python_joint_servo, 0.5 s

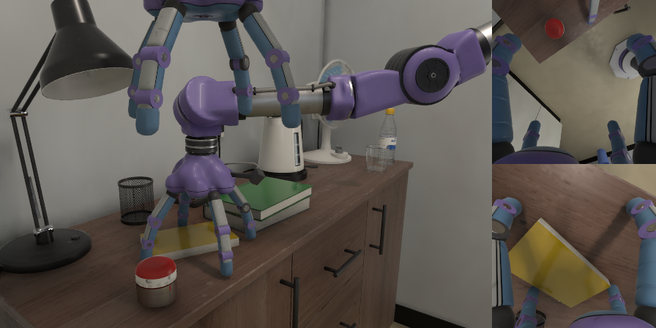R joints 57 -2 30 32 -104 6, 773 -236 23, 2 0 -100, 88 47 2, 195, tips 0 -110 179, 109 0 179, 0 110 179, -114 0 177. L joints 73 -23 38 52 -147 142, 737 -16 301, 0 0 -100, -44 -90 0, 195, tips 0 110 179, 110 0 179, 0 -110 179, -110 0 179. Camera 695 457 343, -1 -97 -23, -100 1 0
right.servo_j([0.994, -0.030, 0.529, 0.552, -1.813, 0.104])
right.gripper.move(0.195)
right.move_thumb(0.000, -0.110, 0.179)
right.move_index(0.109, 0.000, 0.179)
right.move_middle(0.000, 0.110, 0.179)
right.move_ring(-0.114, 0.000, 0.177)
left.servo_j([1.277, -0.397, 0.660, 0.907, -2.557, 2.475])
left.gripper.move(0.195)
left.move_thumb(0.000, 0.110, 0.179)
left.move_index(0.110, 0.000, 0.179)
left.move_middle(0.000, -0.110, 0.179)
left.move_ring(-0.110, 0.000, 0.179)

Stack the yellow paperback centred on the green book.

right.servo_j([1.032, -0.025, 0.460, 0.531, -1.769, 0.100])
right.move_middle(0.000, 0.109, 0.179)
right.move_ring(-0.106, 0.000, 0.180)
left.servo_j([1.278, -0.397, 0.659, 0.907, -2.556, 2.475])
